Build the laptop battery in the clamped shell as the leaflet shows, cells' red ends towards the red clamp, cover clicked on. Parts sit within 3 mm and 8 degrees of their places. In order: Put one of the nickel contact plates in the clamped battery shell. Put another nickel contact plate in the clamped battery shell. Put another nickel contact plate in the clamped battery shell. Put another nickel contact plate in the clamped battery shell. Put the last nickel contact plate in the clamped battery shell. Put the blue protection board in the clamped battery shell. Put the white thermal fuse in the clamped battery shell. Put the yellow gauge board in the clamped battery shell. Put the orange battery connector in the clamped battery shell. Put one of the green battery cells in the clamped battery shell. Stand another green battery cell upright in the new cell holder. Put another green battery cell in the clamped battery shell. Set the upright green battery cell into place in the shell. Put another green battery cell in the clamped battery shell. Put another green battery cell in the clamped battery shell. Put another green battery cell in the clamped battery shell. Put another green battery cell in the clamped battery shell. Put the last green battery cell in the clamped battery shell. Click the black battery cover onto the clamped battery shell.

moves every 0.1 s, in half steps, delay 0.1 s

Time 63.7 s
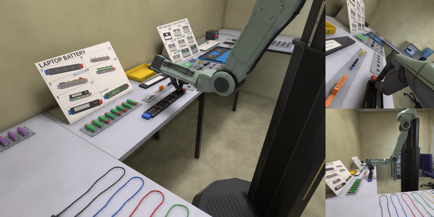C533 R525638516517597517571476566000t520548648i522562650m508554576r487552568e560586424

Rt501504499i501496499
Rt500499500i500500499
Ri500500499
Rt500499500i500501500
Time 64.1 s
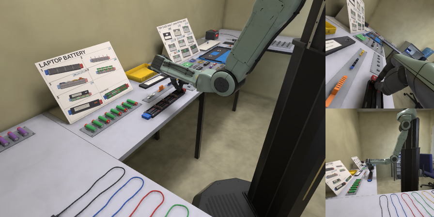C533 R525638516517597517571476566000t519547648i522563650m508554576r487552568e560586424

Ri500501500
Rt500498500i499503500
Rt501494500i499509500m500499503r500498503
Rt501493500i499510500m500498505r500497507
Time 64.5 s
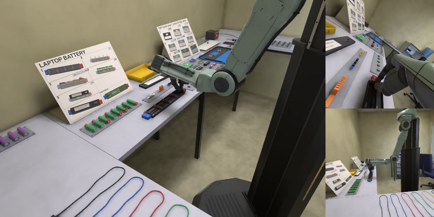C533 R525638516517597518571476566000t519545648i522564650m508554576r487552568e560586424

Rt500496500i499509500m500499509r500497508
R500498500t500499500i500502500r500499507
R499490498m500501505r500500505
R499480498t500501500i500498500m500500503r500500503
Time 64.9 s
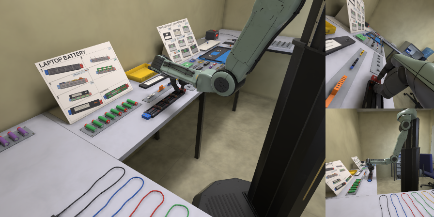C533 R525639516517597517571476566005t520539648i521575650m508552585r487549576e560586424

R498480501m500500503
R498484504
R495486512m500500502
R490490519
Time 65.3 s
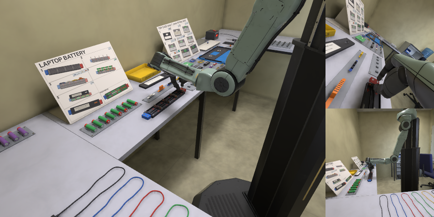C533 R525635516517597517571476566004t520540648i521573650m508553588r487549579e560585425

R488496523r500500501
R490498522
R493498514
hold
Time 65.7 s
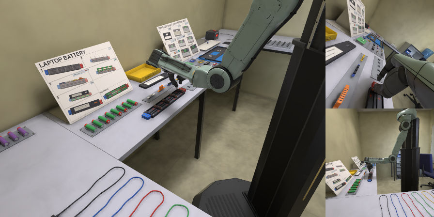C533 R522633521517597517571476566004t520540648i521573650m508553590r487549580e556584428

hold
hold
Rt500498501i500502501
Rt499488503i498515503
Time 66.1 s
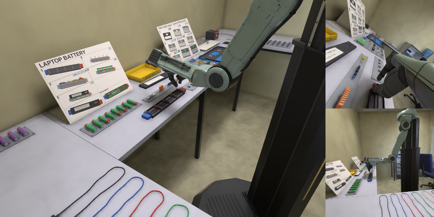C533 R522633521517597517571476566004t520540648i521573650m508553590r487549580e556583429

Rt499470503i498532502
Rt500457499i499539499
Rt501464497i500535496
Rt501476496i501521496
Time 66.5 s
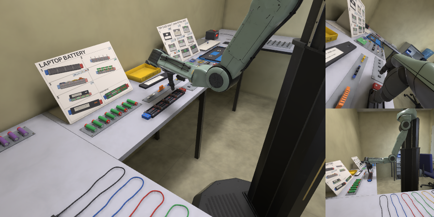C533 R522633521517597517571476566048t519511651i519604652m508553590r487549580e556583429

Ri500509498
Rt500495499
hold
hold
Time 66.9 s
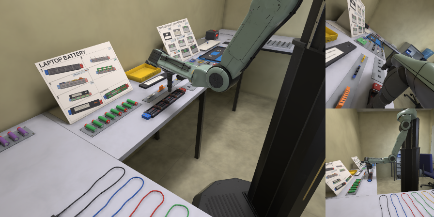C533 R522633521517597517571476566083t520487647i520624649m508553590r487549580e556583429

R498498501500494500500t500508501i500493501
R495496507498486501500t500512501i500489501
R495496512497478503500t500512501i500488501
R493498519495468504500i500490500
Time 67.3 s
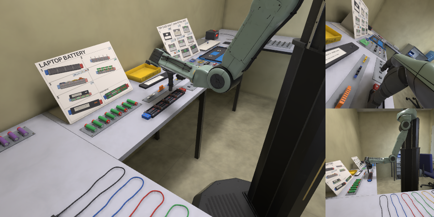C533 R521633522515597518566477571070t520495649i520615650m508553590r487549580e557584428

R491498521495458504500t500505498i500490500
R491498523495452504500t500504498i500489497
R491500523494450505500t500507499i500489491
R490500522493448504500t500508500i501490486
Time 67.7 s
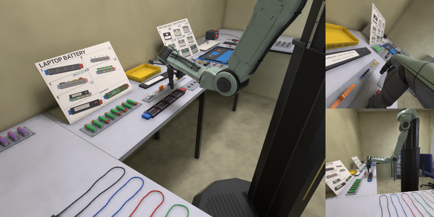C533 R519633527507598517540482590053t520504648i520600648m508553590r487549580e563586425

R491500521494448502500t500508495i502491484
R493498522494448502500t500510488i502492490
R491498521493448501500t502511482i502491496
R490500522493448501500t502510485i501491499
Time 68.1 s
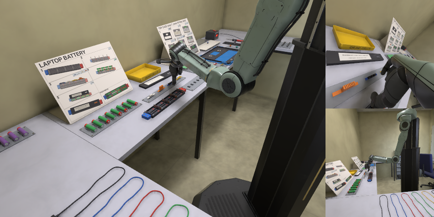C533 R516632532501599512501488599034t520517640i522587631m508553590r487549580e569588424

R491502523493448501500t501509492i501490500
R491504523493448501500t500510498i500495500
R490504522494448500500t500508500i500495500
R490506522493450498500t500506500i500497500
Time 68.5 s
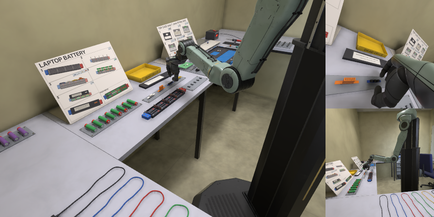C533 R514633537498600506462494592017t522530629i523577631m508553590r487549580e570586430

R489508520493456498500t500506500
R492512518496462498500t500500499
R496516511496468498500t501501498i501495498m500500498r500500498
R497514505496476498500t501500500i500499500m499500500r500499500
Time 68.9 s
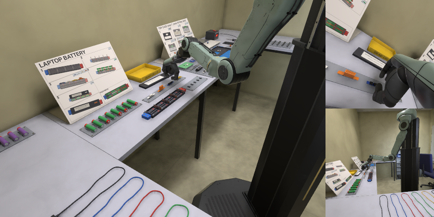C533 R512635540499600502436498577010t522535629i524575631m508553590r487549580e569582440

R498512501499484498500t500503500m500500501
R500510500500492500500t500500501m500500501r500500501
R500508500500496500500t500503499i501497499m500500499r500501498
R500506500t500501500i500501500m499500500r500501500
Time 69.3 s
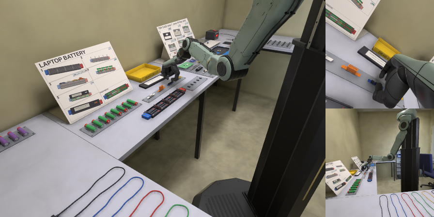C533 R512638541500600500426500567008t522536628i524574631m508552590r487548580e568581444

R500504500i500500499m500500501
Rt500501501i500502501m500500501
Ri500501500
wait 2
R500508500
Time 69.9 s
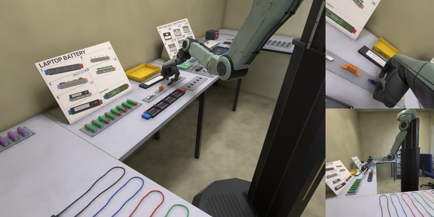C533 R512639541500600500426500567006t523538629i524574630m508552590r487549580e568580444

R500514500
R502516499498502501500
R502514499
R500508500501500502500
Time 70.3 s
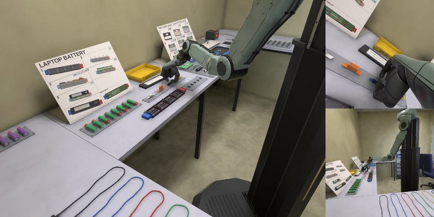C533 R512642541500600500426500567006t523538629i524574630m508552590r487549580e568580444

R500504500
hold
hold
hold
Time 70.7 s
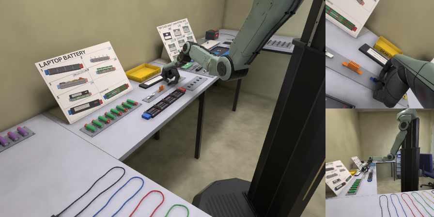C533 R512643541499600500426499567006t523538629i524574630m508552590r487549580e569581444

Rt500503500i500497501
Rt500505500i500496501
Ri500495500
Rt500503500i501494500
Rt500503500i501495500
